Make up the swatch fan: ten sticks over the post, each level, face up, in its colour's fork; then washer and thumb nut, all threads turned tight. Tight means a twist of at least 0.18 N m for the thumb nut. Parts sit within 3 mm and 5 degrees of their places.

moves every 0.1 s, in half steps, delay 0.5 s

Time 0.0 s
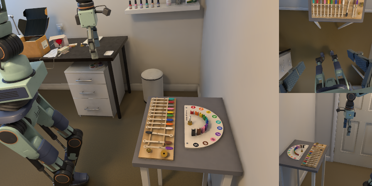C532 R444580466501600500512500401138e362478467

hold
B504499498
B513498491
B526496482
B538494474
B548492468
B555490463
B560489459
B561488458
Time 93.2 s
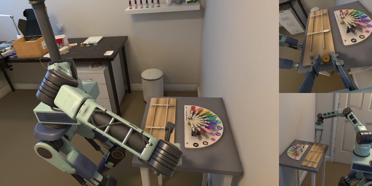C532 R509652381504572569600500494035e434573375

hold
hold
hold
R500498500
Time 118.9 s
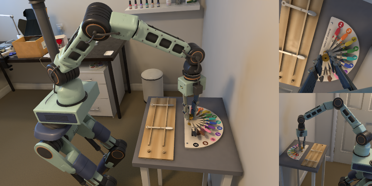C532 R542646428500600500598500520024e463538420

R500500500500608500500
R500500500501608502500
R500500500501608502500
R500500500501610502500
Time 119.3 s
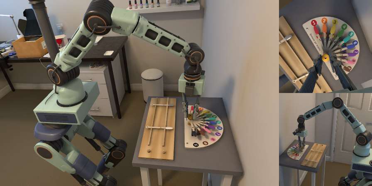C532 R543646428501600500582499442024e464535427

R500500500501608502500e505498524
R498500501501608502500
R498500501500608500500
R498500501500608500500
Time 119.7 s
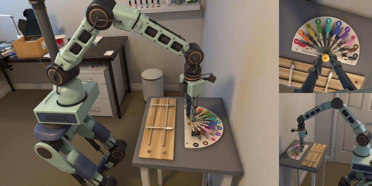C532 R543646427501600500513500401024e465533434

R498500501500608500500
R498500501500606500500
R498500501500610500500
R500500503500610500500
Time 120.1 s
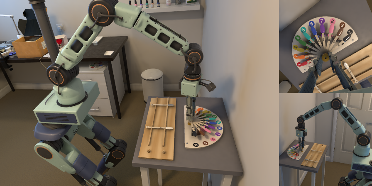C532 R543646427501600500436501423024e466533440

R500500503500608500500
R500500503500608500500
R500500503500608500500e507504522
R500500503500608500500
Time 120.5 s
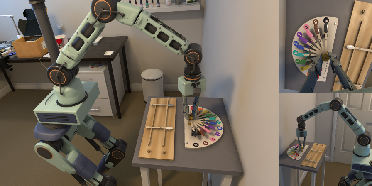C532 R542646427501600500400501494024e468533447

R501500502500608500500
R501500502500608500500
R501502502500606500500
R501500502500594500500
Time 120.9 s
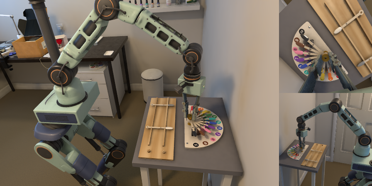C532 R542646427501600500428501569024e469533453

R501502502500574500500e509512528
R500502500500560500500e516524553
R500502500500550500500e524544579
R500502500500540500500e527560587
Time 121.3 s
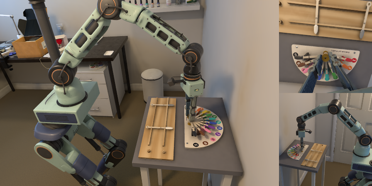C532 R542646428500600500501500600024e471535460

R502500499498522501500e520546560
hold
hold
R502500499497500500500
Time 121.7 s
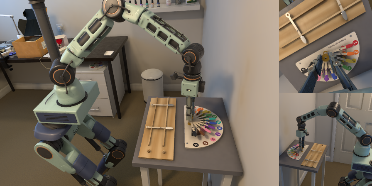C532 R542646428500600500548499588024e474541471

hold
hold
R502500499500498500511
hold
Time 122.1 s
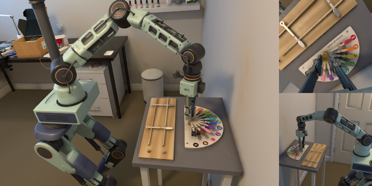C532 R542646428500600500557500582024e477546478

hold
hold
hold
R498502501500486500500
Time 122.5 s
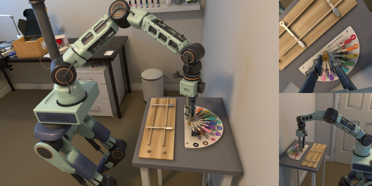C532 R542646428501600500557499582027e477546478

R497502502500470500500
R497500500500448500500
R499498498500428500500
R499498498500412500500
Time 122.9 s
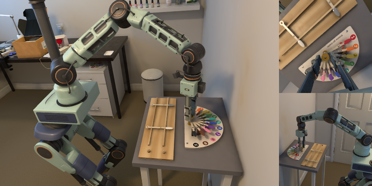C532 R542646428501600500556500583035e477546478

R502500499500400500500
R502500499500392500500
R502500499500392500500e492486476
R500500500500392500500
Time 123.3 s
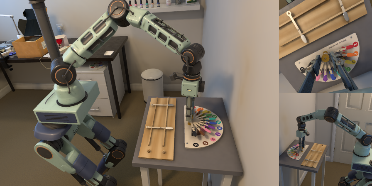C532 R542646428500600500522500598035e476543475

R500500500500390500500
R500498497500392500500
R500500500500394500500
R503500500502392499500
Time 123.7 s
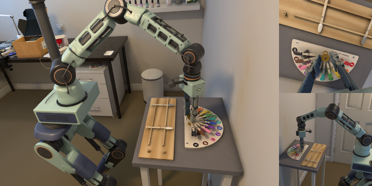C532 R542646428501600500447500585035e474540470

R500500500500390500500
R500498500500392500500
R501500502500392500500
R502500499500392500500
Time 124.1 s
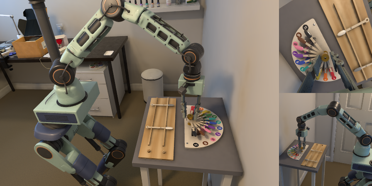C532 R542646427501600499402501518035e472536463

R500500500501392502500
R500500500501392502500
R500500500500394500500e496498478
R500500503500392500500
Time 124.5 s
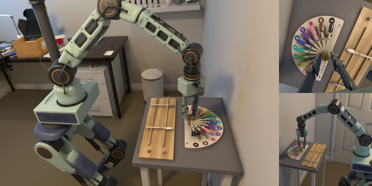C532 R542646428501600500420501440035e470534456

R500500503500392500500
R500502500500392500500
R499502498500394500500
R500500500500390500500
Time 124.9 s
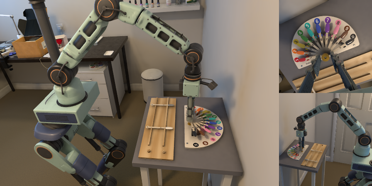C532 R543646427500600500490500401035e469533450

R500500500500392500500
R498500501501392502500
R498500501501394502500
R499500498500392500500
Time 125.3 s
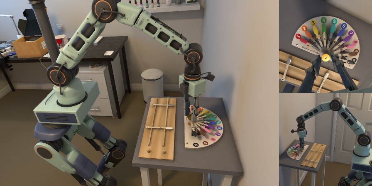C532 R542646428500600500566499425035e468533444

R499502498500390500500
R500502500502394499500
R500500500502392499500
R499498498500392500500
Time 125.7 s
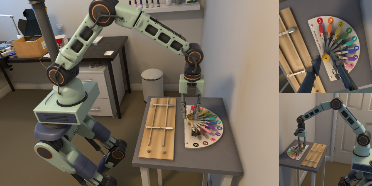C532 R542646428500600500600500497035e466533437

R499500498500394500500e496506478
R500500500500410500500
R498500501500428500500e495514464
R498502501500440500500e491532430
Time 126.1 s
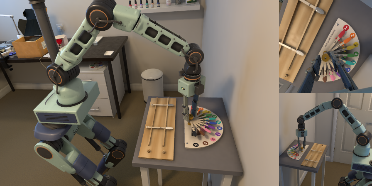C532 R542646428501600500570500571035e465534430

R500502500501452502500e488550410
R502498499500466500500e491556417
R503498498502484499500
hold
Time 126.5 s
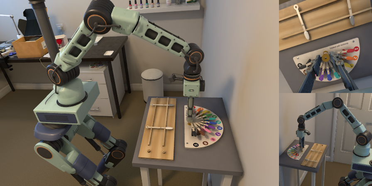C532 R542646428500600499508501600035e464536424

R501498502500500500500
R501500502
R501500502500500500465
hold
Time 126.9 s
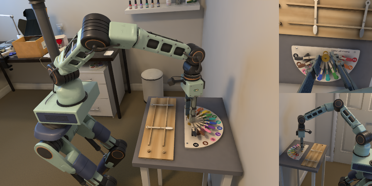C532 R542646427500600500482500598035e462546408

hold
hold
hold
hold
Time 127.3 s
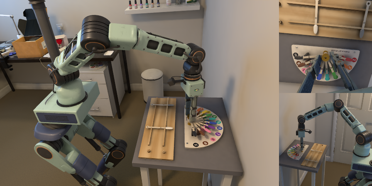C532 R542646427500600500482500598035e462546409

R500500500500506500500
R498500501500518500500
R498500501500538500500
R498500501500562500500
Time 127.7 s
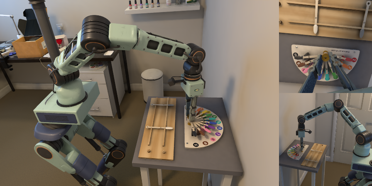C532 R542646427500600500482500598024e462546409

R498502501500584500500
R498502501500598500500e503484520
R498502501500606500500
R498502501500608500500
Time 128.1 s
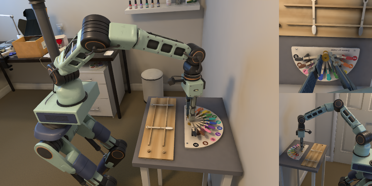C532 R542646427500600500497500600024e462545410

R498502501500610500500
R498502501500610500500
R500500500500610500500
R500500500500610500500
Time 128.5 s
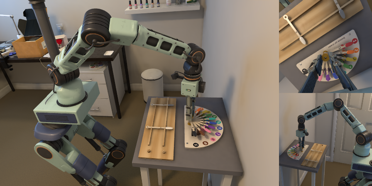C532 R542646427500600500563500578024e462541415

R501500502500610500500
R501500502500610500500
R501500502500608500500
R501500502500608500500
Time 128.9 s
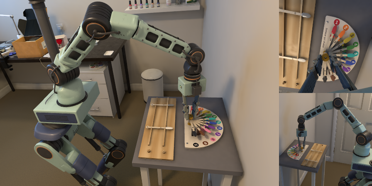C532 R542646427500600500600500506024e463537422

R501500502500610500500e506496525
R501500502500608500500
R500500500500610500500
R500500500500610500500
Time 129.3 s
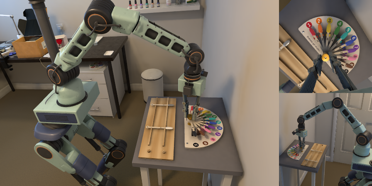C532 R542646427501600500572500431024e465535429

R500500500500608500500
R500500500500608500500
R500500500500608500500
R500500500500608500500
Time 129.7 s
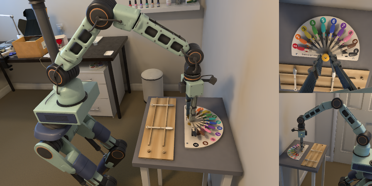C532 R543646427501600500497500400024e466533435

R500500500500608500500
R500500500500608500500
R500500500500606500500
R500500500500598500500
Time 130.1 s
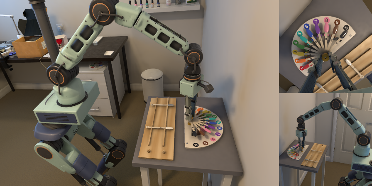C532 R543646427501600500424500435024e467533442

R501500502500586500500
R501500502500568500500
R501500502500550500500
R501500502500542500500
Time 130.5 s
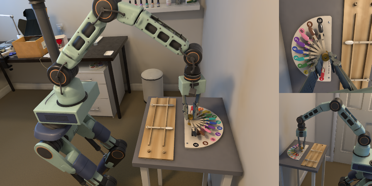C532 R542646427501600500401501512024e469533449

R501500502500542500500e501498504
R501500502500540500500
R501500502500538500500
R500500500500538500500
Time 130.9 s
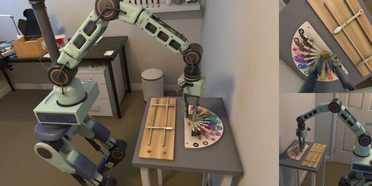C532 R542646427501600500421501561024e470534453

R497500500500530500500
R497500500500516500500
hold
hold
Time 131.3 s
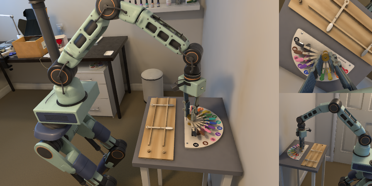C532 R543646428501600500441501581025e470534454

R498500501500504500520
hold
hold
R502500499500500500500
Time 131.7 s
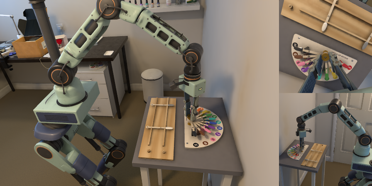C532 R543646428501600500451501587025e470534455

hold
hold
R500496500
R500486500500498500500
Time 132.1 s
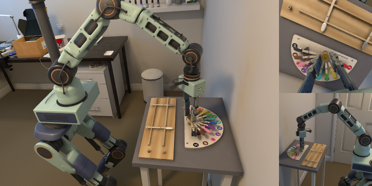C532 R542646428501600500452501588044e470534456

R500468500
R497444500500498500500
R490428500500492500500
R475418503500480500500
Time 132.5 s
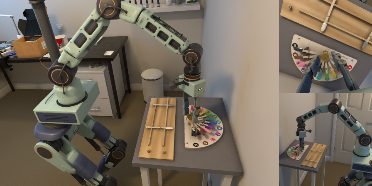C532 R542646428501600500452501588045e470534456

R456422508500464500500
R434436511500444503500
R421448514500430503500
R415458516501426502500
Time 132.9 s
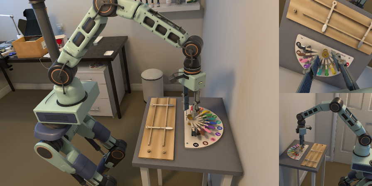C532 R542635428501600500449501586045e466529456

R413462514501426502500
R421466514501430502500
R436472510500442503500
R456482508500460503500
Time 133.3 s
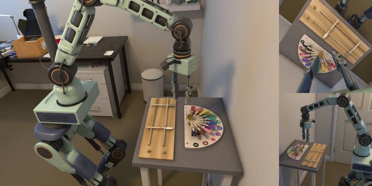C532 R528620430501600499420501560045e450518455

R476490505501478502500
R491498502501492502500
hold
hold
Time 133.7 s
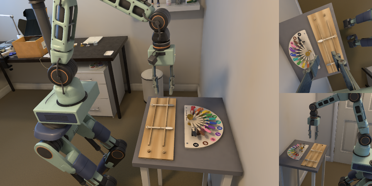C532 R511612433502600500401502513045e432510455

R500500500
hold
hold
hold
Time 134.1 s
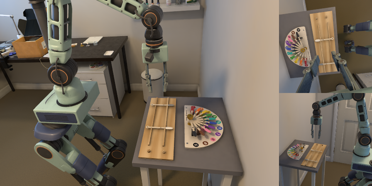C532 R508611433501600500400501503045e429509454

hold
hold
hold
hold
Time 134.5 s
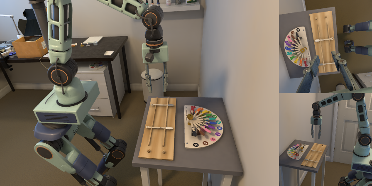C532 R508611433501600500400501503045e429509454

hold
hold
hold
hold
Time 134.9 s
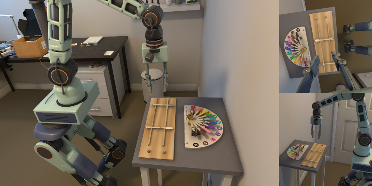C532 R508611433501600500400501503045e429509454

done
